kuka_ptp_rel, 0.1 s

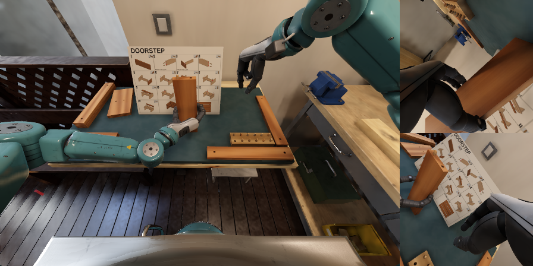R joints 90 41 -58 114 70 -91 42, 488 -134 285, 1 0 -100, 91 42 1, 7, tips 15 31 125, 15 62 126, 7 43 75. L joints 75 37 -105 121 -38 -58 17, 525 47 165, 100 8 1, -8 100 0, 68, tips 15 -5 125, 20 -88 125, 3 -89 125. Torso joints 334. Base. Head 0 52. Camera 134 0 509, 62 0 -78, 0 -100 0

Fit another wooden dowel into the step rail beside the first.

R: PTP_REL {A1 -3.42, A2 1.39, A3 -1.09, A4 1.53, A5 -2.88, A6 2.57, A7 0.16}
R: GRIP(7.2)
L: GRIP(53.7)
